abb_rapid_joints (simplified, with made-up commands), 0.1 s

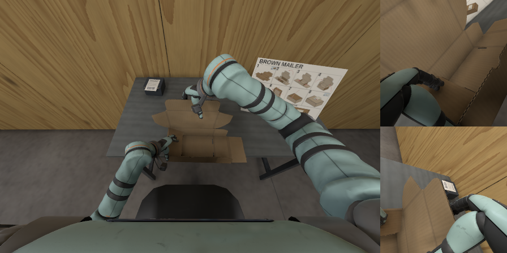R joints 60 29 -40 122 87 -119 82, 413 -7 1076, 0 0 -100, 80 60 0, 81, tips 12 -11 103, 18 90 104, 3 90 106. L joints -4 13 -25 130 38 -87 36, 338 84 872, 3 -20 -98, -92 38 -11, 81, tips 13 11 103, 18 -87 105, 4 -89 106. Torso joints 308. Base. Head 0 53. Camera 98 0 1425, 55 0 -83, 0 -100 0
T_ROB_R: MoveAbsJ [59.7,29.5,-40.2,121.7,87.4,-119.0,82.5], v10, fine, tool0;
T_ROB_R: g_MoveTo 80.6;
T_ROB_R: Set_thumb [12.5,-10.5,103.2];
T_ROB_R: Set_index [18.0,89.9,103.9];
T_ROB_R: Set_middle [3.1,89.8,105.6];
T_ROB_L: MoveAbsJ [-4.3,13.1,-25.0,129.8,37.8,-86.5,35.7], v10, fine, tool0;
T_ROB_L: g_MoveTo 80.6;
T_ROB_L: Set_thumb [12.7,10.8,103.1];
T_ROB_L: Set_index [17.7,-87.5,104.8];
T_ROB_L: Set_middle [3.7,-89.3,105.7];
Set_torso [308.1];
Set_base [0.0,0.0,0.0];
Set_head [0.0,52.7];

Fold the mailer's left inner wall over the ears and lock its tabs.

T_ROB_R: MoveAbsJ [61.6,30.3,-39.7,121.6,89.8,-119.6,83.5], v80, fine, tool0;
T_ROB_R: Set_thumb [12.8,-9.7,103.2];
T_ROB_R: Set_index [17.8,88.6,104.6];
T_ROB_R: Set_middle [3.1,89.9,105.6];
T_ROB_L: MoveAbsJ [-4.2,13.1,-24.9,129.5,38.2,-86.6,35.7], v20, fine, tool0;
T_ROB_L: g_MoveTo 80.4;
T_ROB_L: Set_thumb [12.7,10.1,103.6];
T_ROB_L: Set_index [17.7,-89.8,104.6];
T_ROB_L: Set_middle [3.6,-87.8,105.5];
Set_base [0.1,0.0,0.0];
